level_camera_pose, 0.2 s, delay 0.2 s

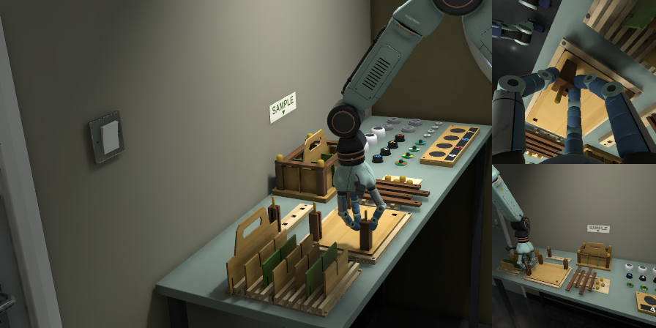R 206 690 1410, 9 100 -4, -87 10 48, 13, tips 0 -30 147, 7 4 146, -5 4 146. Base. Camera 772, -3 35 94, 100 8 0
R551672603509600496413510548013t500500500i500500500m500500500 B500500500

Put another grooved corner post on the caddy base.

R551672603509600496413510548021t500494499i503502500m497501500
